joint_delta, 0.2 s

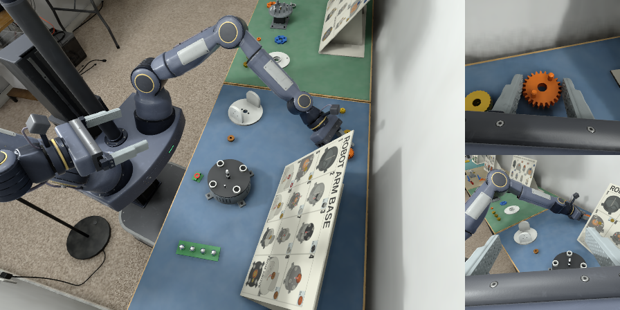R joints -10 -22 -11 114 49 66 96, 332 -126 379, 37 88 -28, 92 -39 -1, 110. L joints 20 58 17 68 33 -1 107, 776 266 21, 84 -16 -53, -18 -98 0, 50. Torso joints 467. Base. Camera 728 -330 813, -31 45 -84, 89 45 -9

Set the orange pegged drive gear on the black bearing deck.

R500499500500500500500500 L475460467517517530511490
